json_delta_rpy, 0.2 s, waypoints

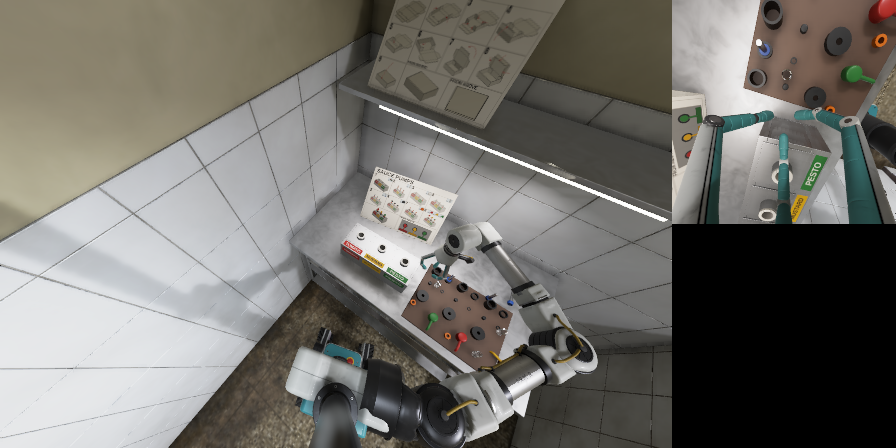R 517 -271 150, 0 1 -100, -85 53 0, 37, tips 0 -25 199, 21 12 199, -22 12 199. Base. Camera 48 12 1095, 51 17 -85, 31 -95 -1

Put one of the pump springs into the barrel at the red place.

{"arm": {"position": {"x": -4.9, "y": -68.5, "z": -50.7}, "rotation": {"roll": -0.5, "pitch": -0.1, "yaw": 0.0}, "thumb": {"thumb_x": 0.0, "thumb_y": -0.1, "thumb_z": -0.3}, "index": {"index_x": 0.1, "index_y": 0.0, "index_z": -0.1}, "middle": {"middle_x": -0.2, "middle_y": 0.0, "middle_z": -0.1}}, "base": {"forward": 0.0, "left": 0.3, "turn_left": 0.0}}
